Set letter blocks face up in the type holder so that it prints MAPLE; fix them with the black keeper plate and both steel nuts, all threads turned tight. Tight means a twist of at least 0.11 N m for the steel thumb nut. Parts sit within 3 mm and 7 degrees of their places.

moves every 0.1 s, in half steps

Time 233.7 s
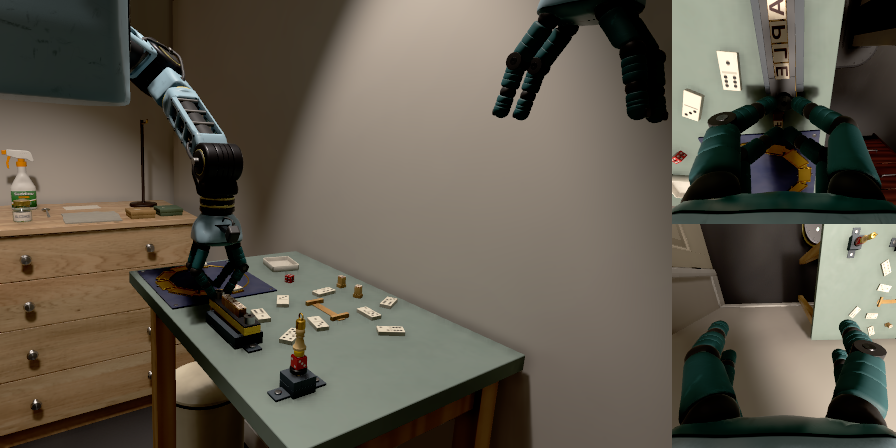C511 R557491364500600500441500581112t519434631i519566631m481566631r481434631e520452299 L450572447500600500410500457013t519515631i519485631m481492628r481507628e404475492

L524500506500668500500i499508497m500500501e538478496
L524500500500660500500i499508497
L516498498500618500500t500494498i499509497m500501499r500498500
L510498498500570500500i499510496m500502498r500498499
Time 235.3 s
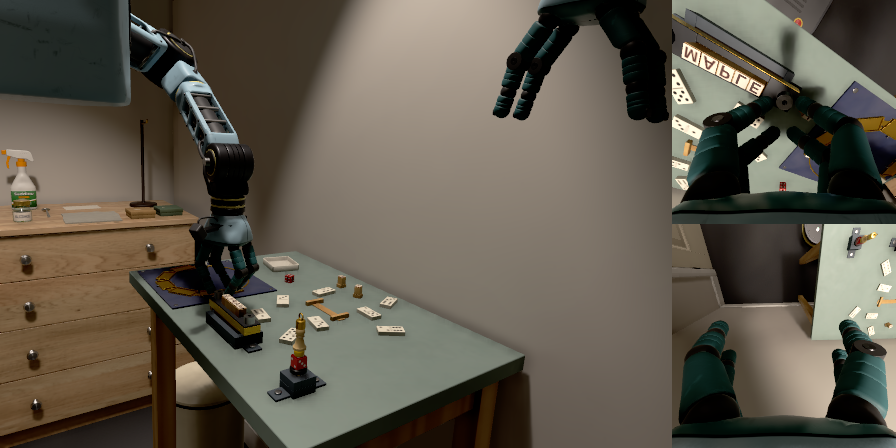C511 R557491364500600500441500581112t519434631i519566631m481566631r481434631e520452299 L454572447500600500408500540022t519519631i519481631m481488629r481512628e411471491

L496496500500492500500m500494502r500507502
L490486502500452500500m500495502r500506502
L482476502500404500500t500501500m500496501
L476476500500366498500r500503501
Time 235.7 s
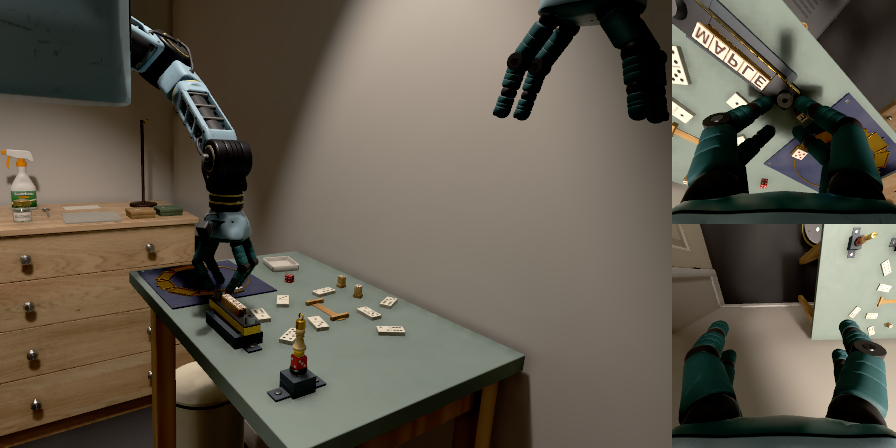C511 R557491364500600500441500581112t519434631i519566631m481566631r481434631e520453299 L453570447500600500402500522022t519519631i519481631m481482631r481518630e409471492

L472484496500348500500
L474492492500342500500
L476498488500340500500
L480500484502338500500
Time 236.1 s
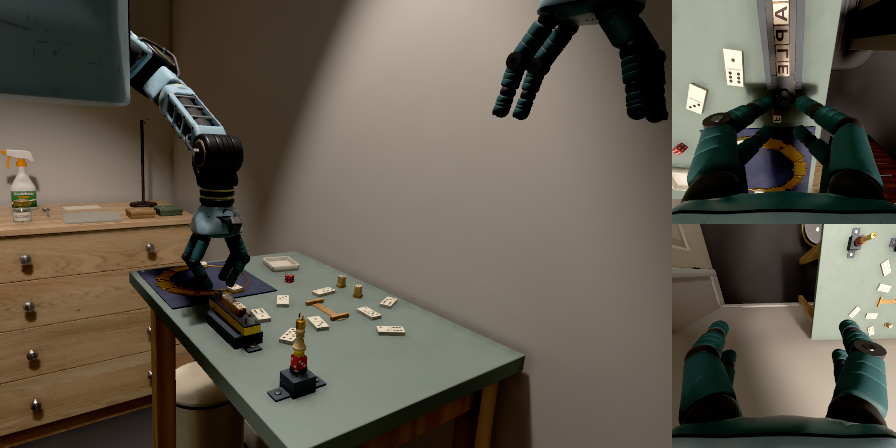C511 R557491364500600500441500581112t519434631i519566631m481566631r481434631e520452299 L449568446500600500424500435023t519520631i519481631m481481631r481519631e401476493

L484500480502338500500e478532494
L488500476502336500500
L492500474500338498500
L498500474500338498500
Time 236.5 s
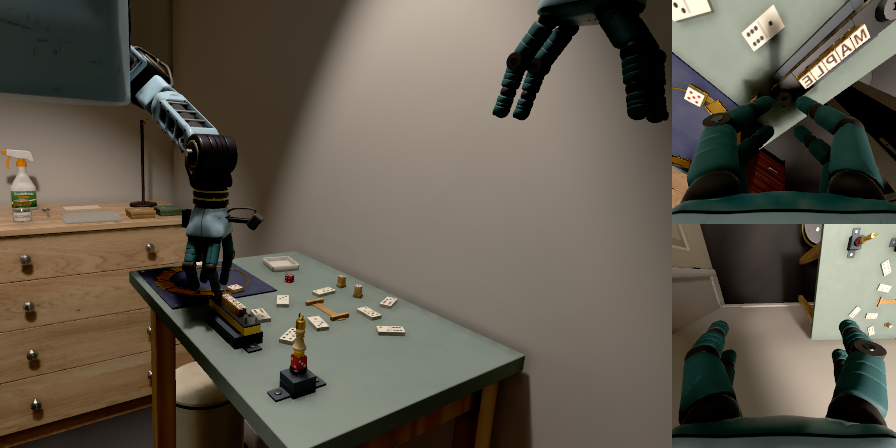C511 R557491364500600500441500581112t519434631i519566631m481566631r481434631e520452299 L448568443499600500490500401023t519520631i519481631m481481631r481519631e398481492

L504500476500338498500
L508500478500338500500
L512502480500342500500e502536484
L512514486500374500500
